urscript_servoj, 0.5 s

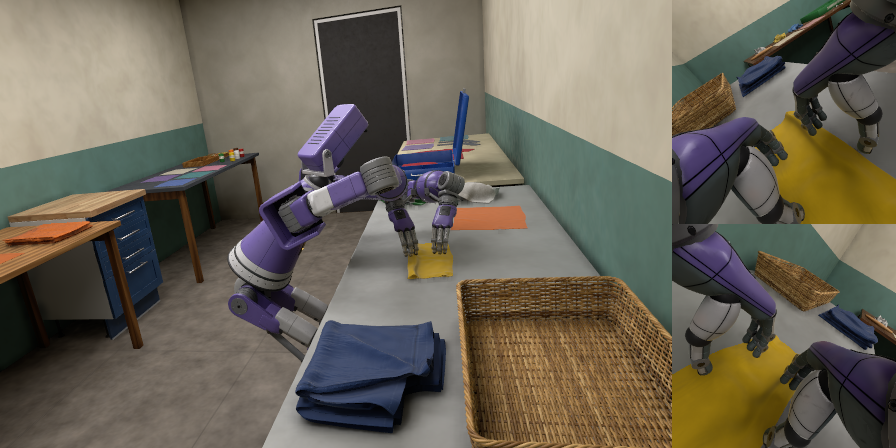R joints 151 16 -110 120 -87 105 -8, 440 -75 46, 10 1 -100, 31 -95 3, 59, tips 15 10 124, 21 84 125, 4 84 125, -13 84 122. L joints 115 15 -67 75 104 -80 -41, 532 -69 47, -10 -2 -99, 17 99 -3, 59, tips 15 -10 124, 21 -84 125, 4 -84 125, -12 -84 122. Torso joints 252. Base. Camera 568 -1603 608, -23 93 -28, 97 20 -12
servoj([2.6333, 0.2816, -1.9171, 2.1007, -1.5141, 1.8367, -0.1437]) # right
rq_move(97) # right
set_thumb([0.015, 0.010, 0.124]) # right
set_index([0.021, 0.084, 0.125]) # right
set_middle([0.004, 0.084, 0.125]) # right
set_ring([-0.013, 0.084, 0.122]) # right
servoj([2.0071, 0.2617, -1.1735, 1.3012, 1.8068, -1.3992, -0.7223]) # left
rq_move(98) # left
set_thumb([0.015, -0.010, 0.124]) # left
set_index([0.021, -0.084, 0.125]) # left
set_middle([0.004, -0.084, 0.125]) # left
set_ring([-0.012, -0.084, 0.122]) # left
set_torso([0.252])
set_base([0.000, 0.000, 0.0000])

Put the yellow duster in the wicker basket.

servoj([2.5969, 0.2668, -1.9481, 2.0770, -1.5590, 1.8188, -0.1161]) # right
set_index([0.021, 0.083, 0.125]) # right
servoj([1.9792, 0.2518, -1.1791, 1.2687, 1.8001, -1.3981, -0.7616]) # left
rq_move(99) # left
set_ring([-0.012, -0.085, 0.122]) # left
